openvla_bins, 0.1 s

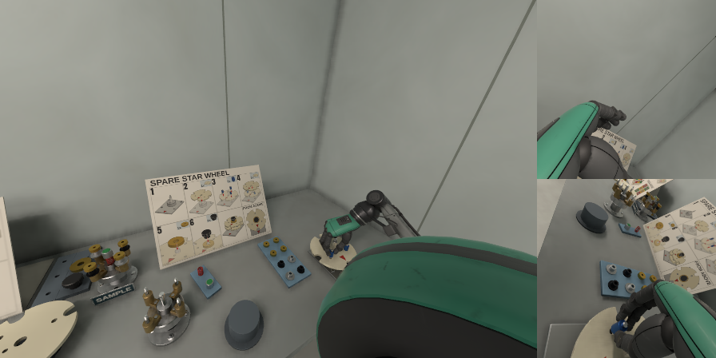R 217 244 610, -9 90 42, -100 -7 -5, 7, tips 16 36 124, 24 61 126, 7 56 125, -10 43 56, -22 42 51. L -387 14 147, 85 -19 49, 51 55 -67, 96, tips 15 12 123, 21 -106 124, 4 -106 125, -13 -107 122, -28 -104 102. Base. Head -46 22. Camera 1386, 5 -91 -41

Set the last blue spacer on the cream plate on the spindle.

128 129 128 128 128 128 0 128 128 128 128 128 128 128 128 128 128 128 128 128 128 128 128 128 128 128 128 128 255 128 128 128 128 128 128 128 128 128 128 128 128 128 128 128 128 128 128 128 128
